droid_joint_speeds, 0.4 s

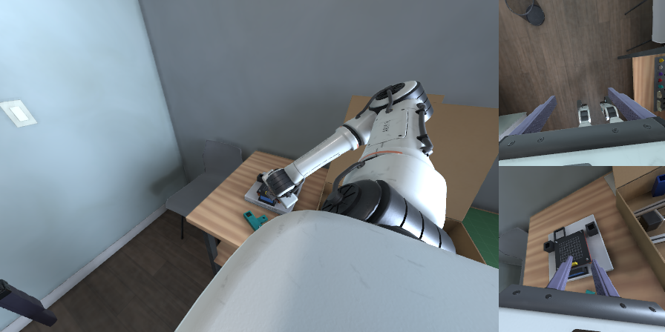R joints 31 107 -72 135 -149 73 173, 260 -576 104, 19 -62 -77, -85 29 -44, 47. L joints 85 25 -79 92 -94 99 -115, 479 95 192, 0 0 -100, 0 -100 0, 128. Torso joints 404. Base. Head -60 34. Camera 114 -77 591, 41 -72 -57, -87 -50 0

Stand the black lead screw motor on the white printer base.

[1.08, 0.53, -0.96, -0.06, 0.13, -0.73, -0.04, 0.63, 0.00, 0.00, 0.00, 0.00, 0.00, 0.00, 0.00, 0.00, 0.000, 0.000, 0.000, 0.000, 0.00, 0.00]
